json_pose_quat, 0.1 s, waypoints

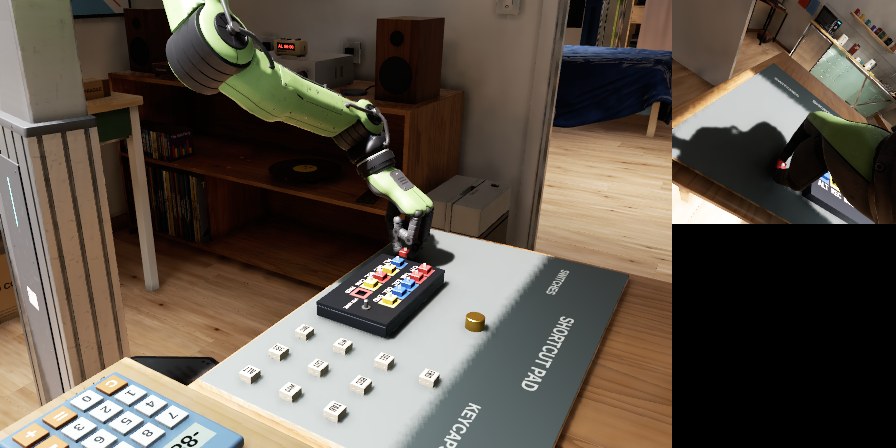R 280 -502 27, -4 2 -100, 20 -98 -3, 4, tips 15 33 124, 16 59 126, 7 44 72, -10 40 63. Base. Camera -452 -1083 445, 65 66 -37, 72 -70 0
{"arm": {"position": [0.280, -0.502, 0.027], "rotation": [0.013, -0.995, -0.099, 0.019], "gripper": 0.004, "thumb": [0.015, 0.033, 0.124], "index": [0.016, 0.059, 0.126], "middle": [0.007, 0.044, 0.072], "ring": [-0.010, 0.040, 0.063]}, "base": [0.000, 0.000, 0.000]}

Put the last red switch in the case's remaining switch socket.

{"arm": {"position": [0.280, -0.502, 0.037], "rotation": [0.011, -0.995, -0.099, 0.018], "gripper": 0.000, "thumb": [0.016, 0.041, 0.123], "index": [0.017, 0.051, 0.124], "middle": [0.007, 0.044, 0.070], "ring": [-0.010, 0.040, 0.061]}, "base": [-0.001, 0.000, 0.001]}
